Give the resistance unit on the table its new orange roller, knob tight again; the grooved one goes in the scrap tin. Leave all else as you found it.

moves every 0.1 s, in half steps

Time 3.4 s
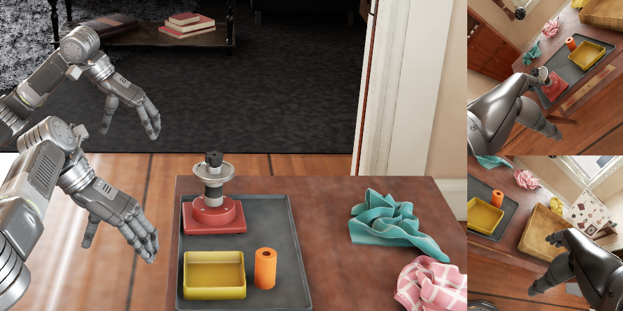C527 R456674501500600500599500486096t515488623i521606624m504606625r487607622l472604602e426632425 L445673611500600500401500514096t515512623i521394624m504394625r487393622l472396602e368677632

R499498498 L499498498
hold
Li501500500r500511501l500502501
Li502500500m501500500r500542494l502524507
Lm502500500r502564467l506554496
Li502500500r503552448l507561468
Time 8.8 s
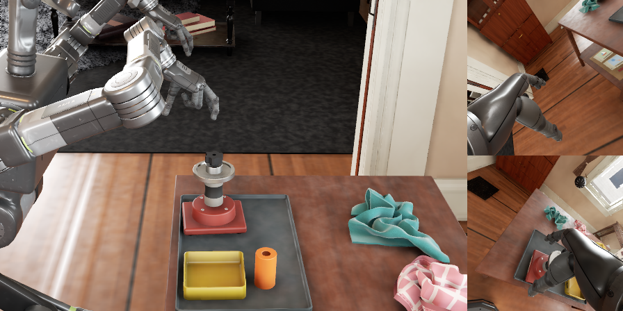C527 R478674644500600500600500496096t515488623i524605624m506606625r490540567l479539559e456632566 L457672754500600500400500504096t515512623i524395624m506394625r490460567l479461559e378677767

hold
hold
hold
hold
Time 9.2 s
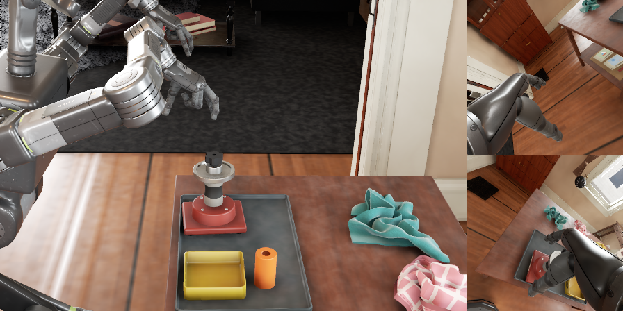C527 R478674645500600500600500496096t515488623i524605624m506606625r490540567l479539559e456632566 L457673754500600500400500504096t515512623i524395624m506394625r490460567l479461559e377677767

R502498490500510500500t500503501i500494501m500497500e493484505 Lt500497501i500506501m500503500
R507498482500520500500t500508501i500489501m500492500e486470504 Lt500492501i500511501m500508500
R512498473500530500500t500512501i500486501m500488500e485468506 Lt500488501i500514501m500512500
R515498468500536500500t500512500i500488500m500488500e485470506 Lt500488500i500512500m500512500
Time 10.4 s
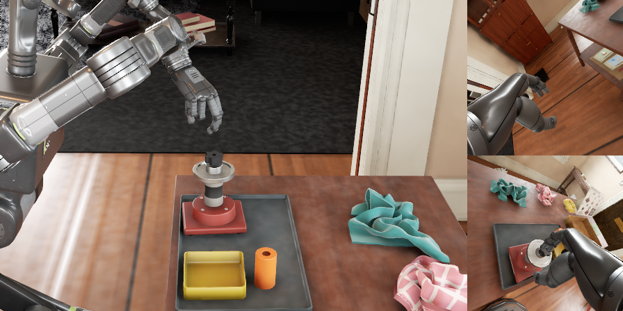C527 R487674629500600500574500433050t515516624i524580625m506581625r490540566l479539559e449618569 L457673754500600500400500504050t515485624i524420625m506419625r490460566l479461559e378677767

R516498465500542500500m500501500e491484519
R516498465500540500500e488482518
R517496464500540500500m500501500e493488518 Lt500502500m500499500
R516496465500540500500t500499500e497496514
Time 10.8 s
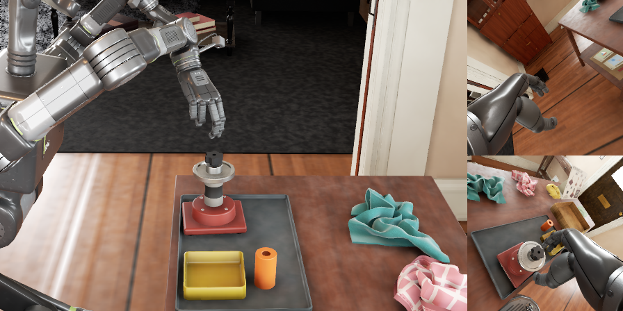C527 R490674623500600500553500415055t515512624i524582626m506582625r490540566l479539559e447615571 L457673754500600500400500504055t515488624i524418626m507418625r490460566l479461559e377677767

R516500465500542500500e498496516 Lt500501500
R516502467499540498500e493490520
R515510468499540498500e500498520
R512518471500540500500e508512514
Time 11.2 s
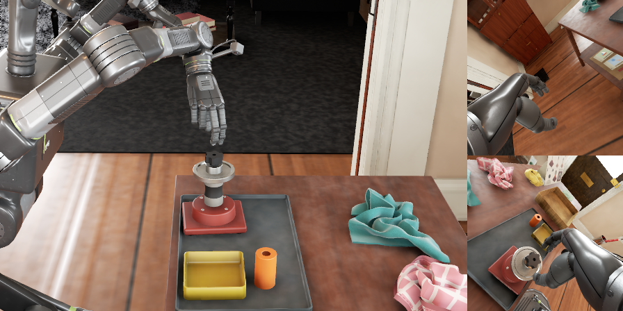C527 R493675617500600500528500404056t515512624i524582626m506582625r490540566l479539559e446614574 L457673754500600500400500504056t515489624i524418626m507418625r490460566l479461559e377677767

R508530479500534500500
R505534487500524500500
R501526493500514500500
hold
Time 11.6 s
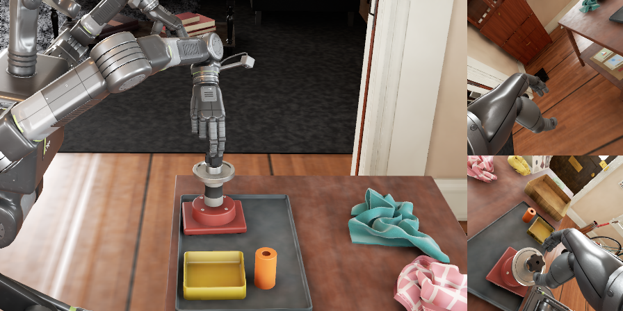C527 R495681614500600500513500401056t515512624i524582626m506582625r490540566l479539559e449618575 L457673754500600500400500504056t515489624i524418626m507418625r490460566l479461559e378677767

hold
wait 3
L497496497
R497496497
hold
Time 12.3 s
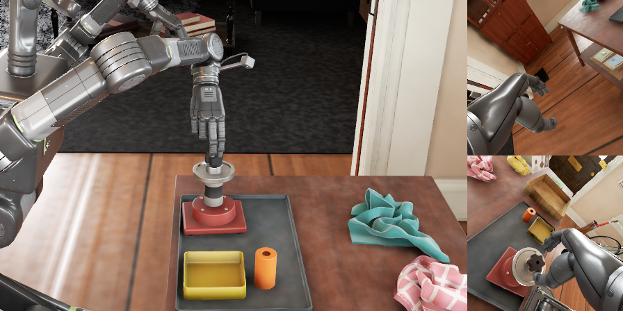C527 R494681614500600500513500401056t515512624i524582626m506582625r490540566l479539559e449618575 L457673754500600500400500504056t515489624i524418626m507418625r490460566l479461559e378677767

L498496496
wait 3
L499498498
L500500496498500501500
L502502495
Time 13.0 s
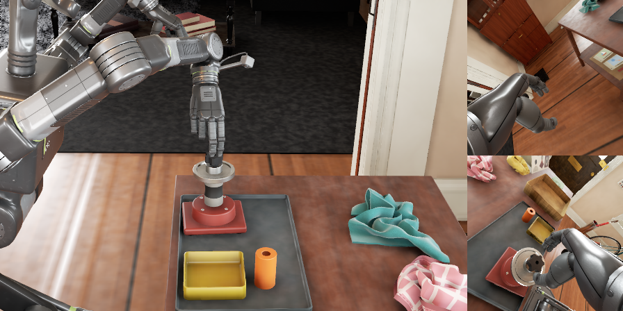C527 R494681614500600500513500401056t515512624i524582626m506582625r490540566l479539559e449618575 L457673754500600499400500504056t515489624i524418626m507418625r490460566l479461559e378677767

L504506494496502500500e504510498
L505508491496502500500e504514498
L507508491493502499500e510516498
L508510488492502501500e508516499
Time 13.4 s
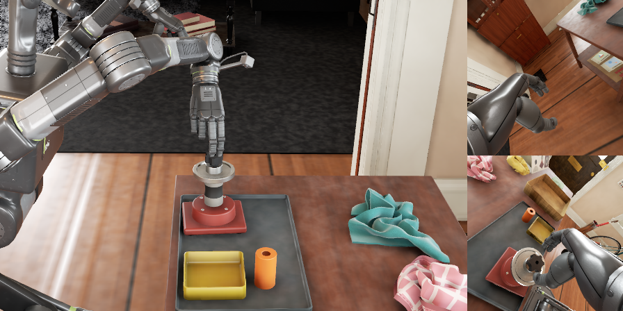C527 R494681614500600500513500401056t515512624i524582626m506582625r490540566l479539559e449618575 L458674753500600496400500505056t515489624i524418626m507418625r490460566l479461559e379678767

L510510487491504499500e510516498
L513512484489506500500e512520497
L514514481489506500500e518520497
L517514478490506502500e523520497
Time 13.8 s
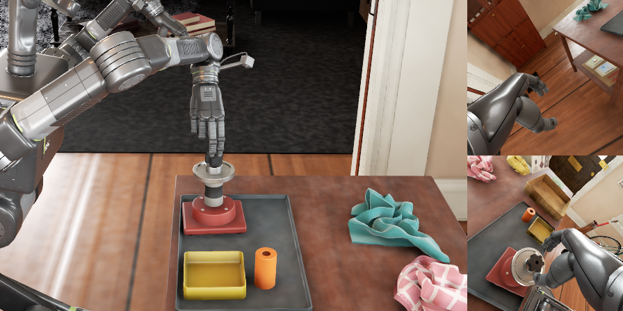C527 R494681614500600500513500401056t515512624i524582626m506582625r490540566l479539559e449618575 L461677750499599489400500509056t515489624i524418626m507418625r490460566l479461559e382682767

L520514474490506502500e523520497
L522514469489508500500e524520496
L523512466487508501500e526520495
L526512463487510501500e533518495
